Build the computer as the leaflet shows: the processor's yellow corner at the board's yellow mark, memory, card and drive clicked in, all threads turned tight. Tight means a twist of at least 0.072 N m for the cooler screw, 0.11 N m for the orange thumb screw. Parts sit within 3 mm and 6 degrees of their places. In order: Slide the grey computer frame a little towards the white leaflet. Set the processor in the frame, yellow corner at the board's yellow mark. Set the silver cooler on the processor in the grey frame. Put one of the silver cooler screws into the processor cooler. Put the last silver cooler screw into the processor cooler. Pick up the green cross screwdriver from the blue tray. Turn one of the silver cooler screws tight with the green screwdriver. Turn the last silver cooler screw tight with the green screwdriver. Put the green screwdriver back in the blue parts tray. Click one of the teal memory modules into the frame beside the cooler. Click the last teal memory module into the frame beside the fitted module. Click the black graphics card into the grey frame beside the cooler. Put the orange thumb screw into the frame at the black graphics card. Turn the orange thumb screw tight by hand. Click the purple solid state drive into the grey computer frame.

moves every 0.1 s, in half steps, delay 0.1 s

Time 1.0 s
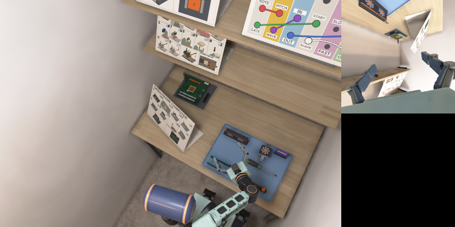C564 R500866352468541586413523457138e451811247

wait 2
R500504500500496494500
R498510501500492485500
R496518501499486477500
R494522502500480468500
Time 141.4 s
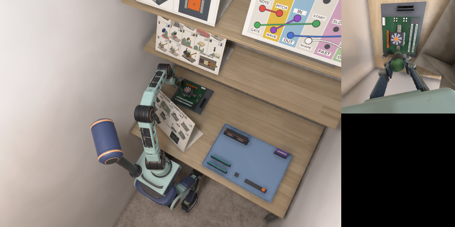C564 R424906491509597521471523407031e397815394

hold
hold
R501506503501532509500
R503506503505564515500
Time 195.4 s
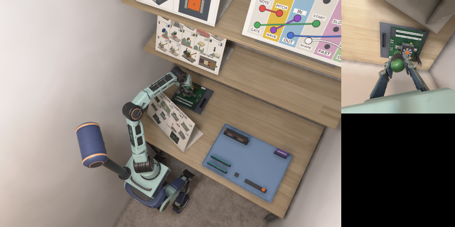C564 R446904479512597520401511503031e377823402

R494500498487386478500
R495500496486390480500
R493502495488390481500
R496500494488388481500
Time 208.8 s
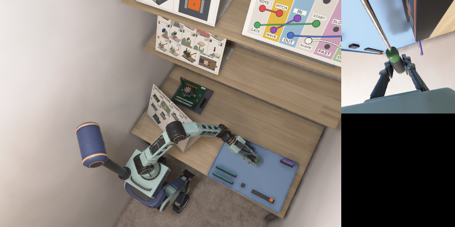C564 R542928353570543443563500578028e436833373

R504518495497490497500e510508491
R503516497497490497500e510506491
R503514497497492497500e509506493
R503510497499494497500e509506493
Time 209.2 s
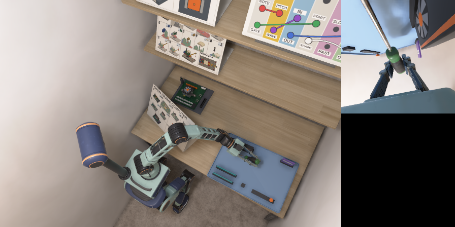C564 R543932352576540448556500583028e438834371

R501508498499494497500e507504494
R501506498e504504495
R501506498499498497500e503504497
hold
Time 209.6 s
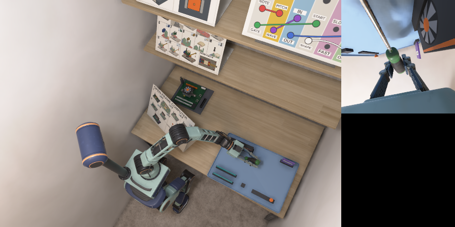C564 R543934352578538450554500584028e439835370

R500502500500498500500
hold
hold
R497512503498500499500
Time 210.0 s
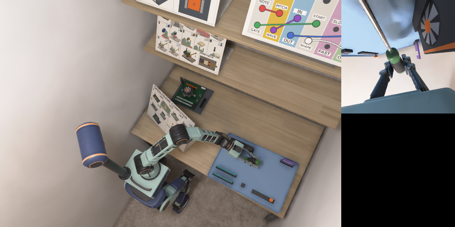C564 R543934352579538451553500585028e440836369

R494524504
R493530506
R493528506
R493528506
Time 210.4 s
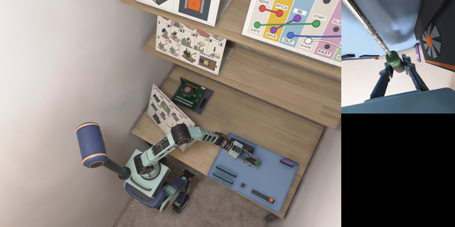C564 R542939353579537451553500585028e441838371

R495528507
R496528505
R497524503
R499518502
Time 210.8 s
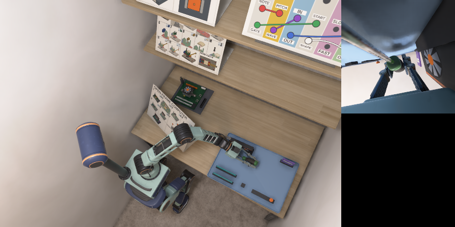C564 R541945354578537451553500585028e444842373

R499514502
hold
hold
hold
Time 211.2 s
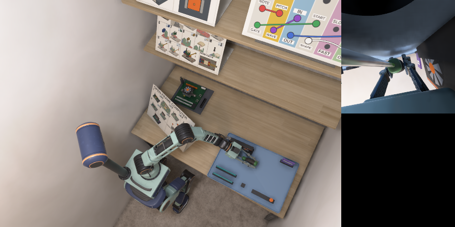C564 R541948354579537451553500585028e445844373

hold
R500500500500500500524
hold
hold
hold
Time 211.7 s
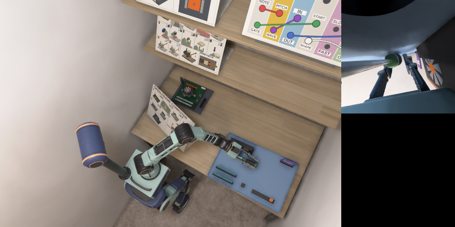C564 R541948354579537451553500585041e445844373

hold
hold
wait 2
R494484500
R487468501
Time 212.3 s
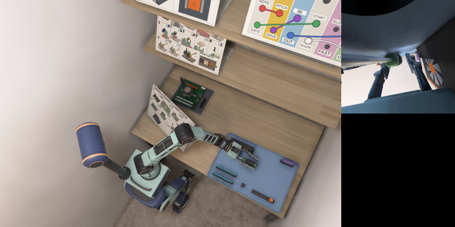C564 R540948354579537451553500585052e445844373

R483456504503500503500
R483458504508500512500
R487468501514502525500
R490484498519502535500e466450453
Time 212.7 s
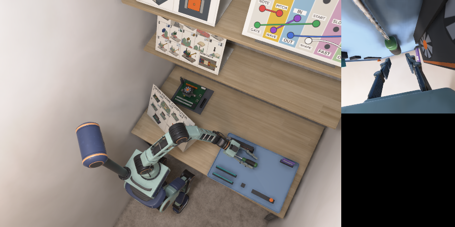C564 R537939355576544452553500585052e439836371

R494490500522500538500e474460445
R495490502526498540500
R496490505525498541500
R496492505525498541500
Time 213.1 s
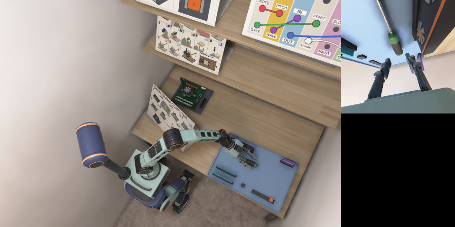C564 R535936355560571462553501585052e433827360

R496494505525498542500
R494494504525500541500
R493494506525500541500
R492498505525498541500
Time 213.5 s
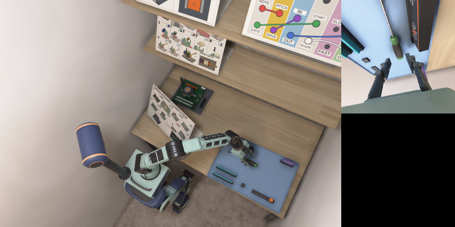C564 R535933357535591477552501585052e436828346

R492506505526498540500
R493512506526498540500
R494518504523498536500
R495520502520498533500
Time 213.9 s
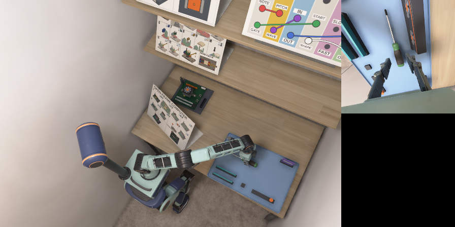C564 R534934358507600496551500586052e446840337

R496524500513500522500
R497526501507500511500
R497516501502500505500
hold
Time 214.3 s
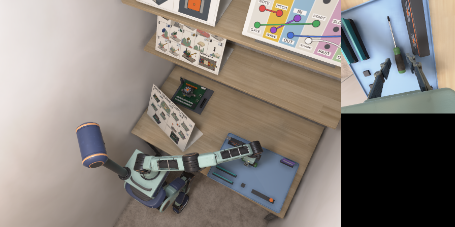C564 R533939358493600505550500586052e453852335

hold
hold
hold
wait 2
R502516501498502499500
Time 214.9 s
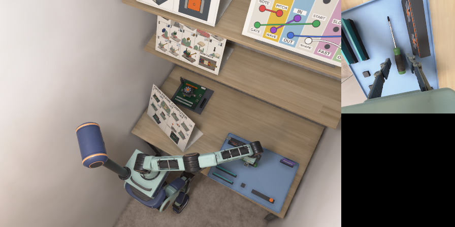C564 R533939358492600505551500586052e454853336

R504532501498502499494
R504536501500502500500
R503530499
R500518500
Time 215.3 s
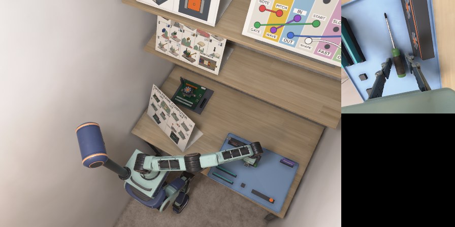C564 R534945358492600504552500586046e455855336

hold
hold
R501500498500500500475
hold
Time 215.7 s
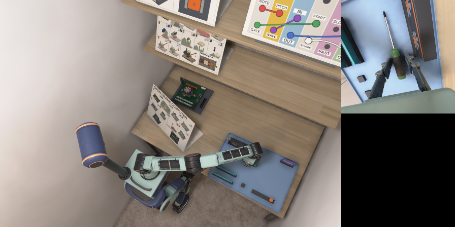C564 R534947358493600504552500585044e455856336

hold
hold
hold
hold
R499482502500500500504
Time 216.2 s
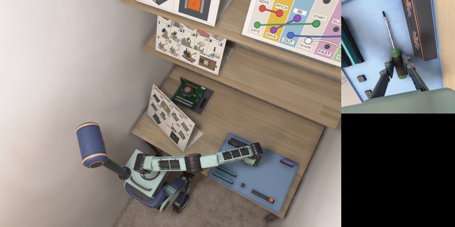C564 R534947358492600504552500585028e456856336

R499462502
R500440500e491484496
R498426499
R499418497
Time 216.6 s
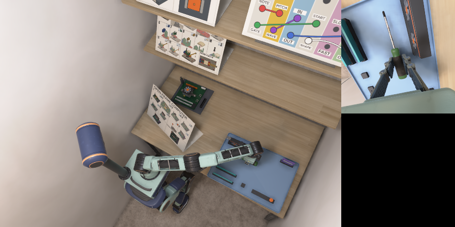C564 R534940358493600504552500586028e454853336

R499422502
R499438502
R499458502
R500480500
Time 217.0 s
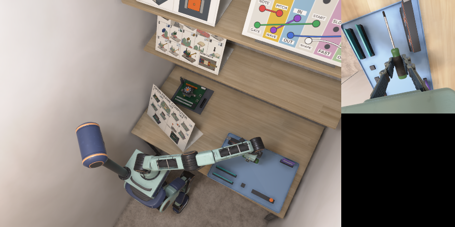C564 R534923358493600504552500585028e452850337

hold
R500500500
hold
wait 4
R501498498498512499500
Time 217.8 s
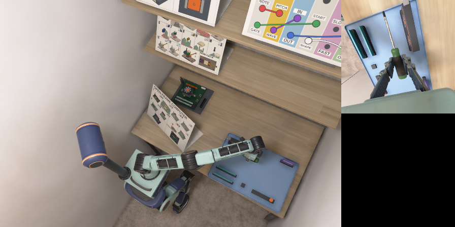C564 R534921358492600504552500585028e452849338

R501498498498528499500
R501500498496546499500
R502500494494560500500
R504500495494568500500
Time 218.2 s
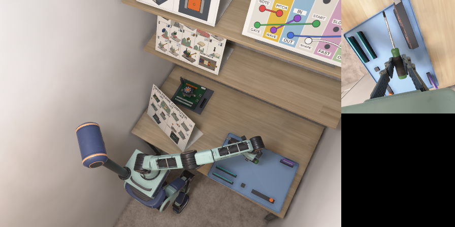C564 R534920358494600504569501573028e452848338

R504500495494572498500
R502498494494574498500
R504498495496576499500
R503500497496572499500
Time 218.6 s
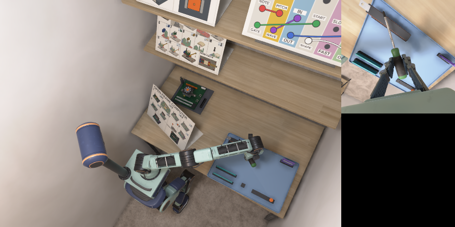C564 R535920357496600502596503526028e450846340

R502500494497572497500
R502498494497574497500
R504498495497574497500
R503500497497574497500
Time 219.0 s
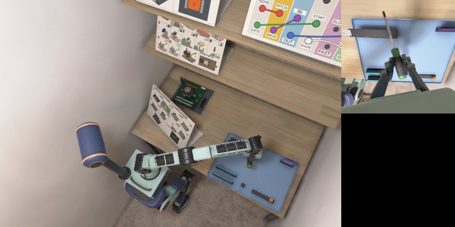C564 R535920355499600501596501471028e449843342

R502498494500574496500
R505498493500576496500e493492502
R502500494500574496500
R504500495500574496500
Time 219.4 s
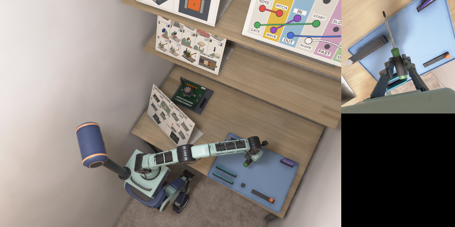C564 R536920354502600499564498423028e448841344

R504500495500574494500
R513514488502574494500
R523528479502572494500
R533546470502568494500
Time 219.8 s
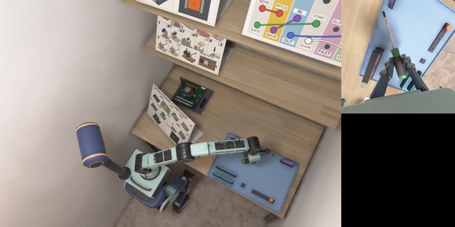C564 R538922353505600497513497401028e447840347

R539556464502568494500
R541562464502562494500
R535562468502554494500
R520558482502532494500
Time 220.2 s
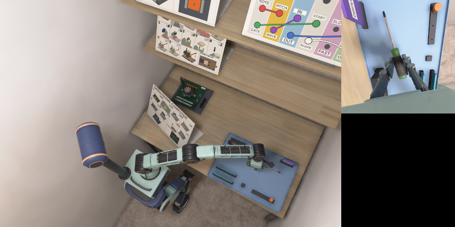C564 R546933345506600496463499407028e454851347

R509552493501512496500
R503540499
R500528500
R497514501
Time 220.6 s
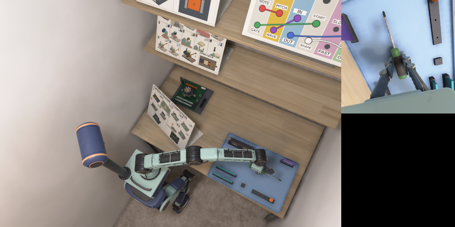C564 R548945343508600496449501414028e457857346

hold
hold
hold
R502502501
R502504501498502499500
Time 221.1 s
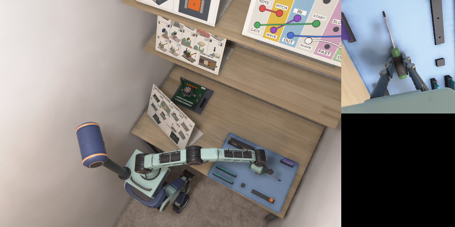C564 R548947343508600496449501414028e457857346

hold
R500504500500500500522
hold
hold
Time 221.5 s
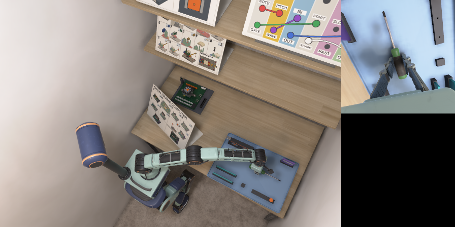C564 R548947343508600496449500414028e457857346

hold
hold
hold
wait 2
R500484500
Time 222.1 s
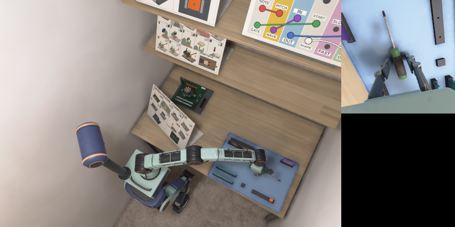C564 R548948343508600496449500414050e457857346

R500466500
R495454502500498500500
R486454508501494498500
R467460520502480494500
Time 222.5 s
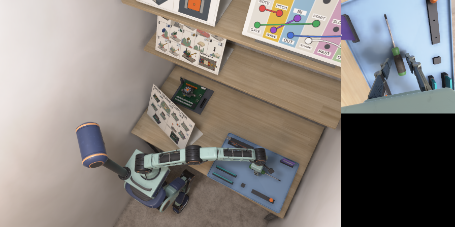C564 R548941343508600496449500414050e456854346

R446466529502468488496
R426474536502454484500e416388485
R417482544498438482489e408400478
R411488548495426485500
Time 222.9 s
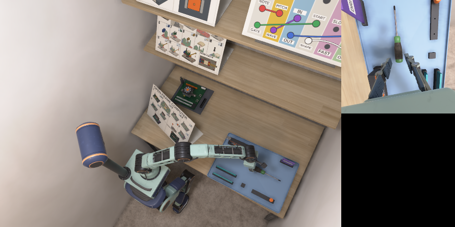C564 R537934349517599500471505404046e442834345

R406492550493420491489
R406498550491416496500
R408502551490416498500
R407508553496420500500
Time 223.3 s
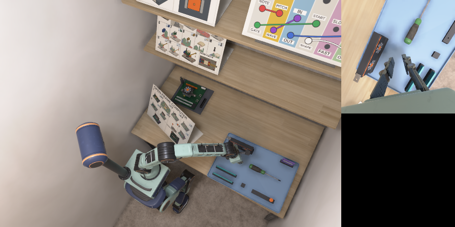C564 R517931360525597508530500405029e425819341

R407510553500424504500
R414516551504434506500
R421524549507446505500
R445530539506464502500
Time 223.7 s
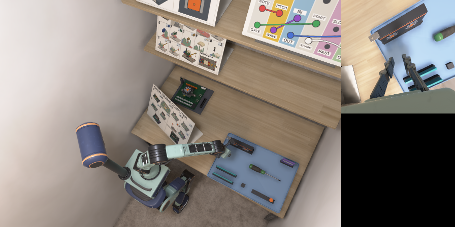C564 R498933371518597518577498436029e416815338

R471532525504482501500
R491524514504494501500
R499510504
hold
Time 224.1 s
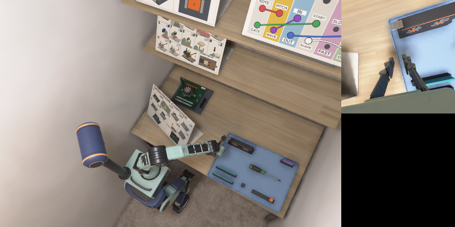C564 R490939378514596524587500451029e417815336

hold
hold
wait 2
R500514504498500499497
R501528509498500499493
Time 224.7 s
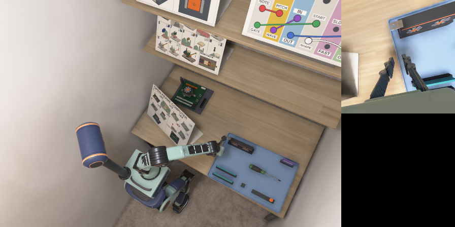C564 R490939378514596525587500451029e417815336

R502534511
R503530510
R502518505
hold
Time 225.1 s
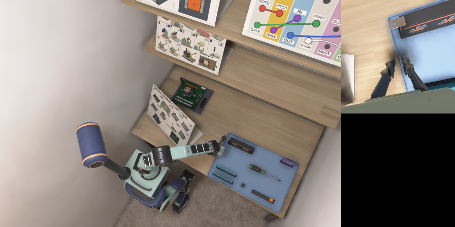C564 R490946380514596524587500451022e422818337

hold
R500500500500500500478
hold
hold
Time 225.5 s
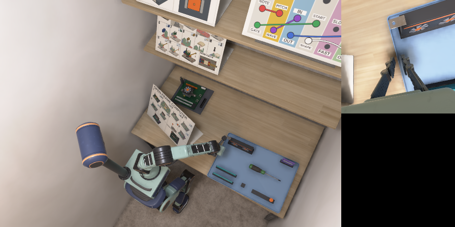C564 R490947380514596524587500451020e422818337

hold
hold
hold
hold
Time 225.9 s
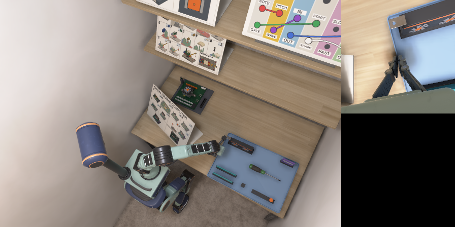C564 R490947380514596524587500451003e422818337

hold
R498500510
R495500519500502500500
R492500527
R488500532
